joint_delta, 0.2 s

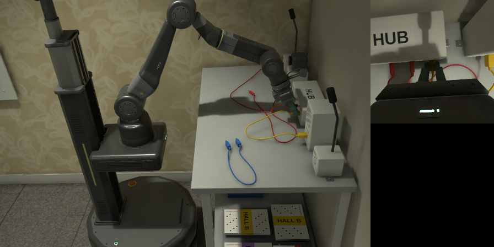R joints -1 41 73 -1 41 2, 710 -58 49, 42 0 -91, -1 -100 0, 15. Torso joints 309. Base. Camera 451 -1299 843, -11 83 -55, 99 7 -9

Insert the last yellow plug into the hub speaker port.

R500498503500499500515
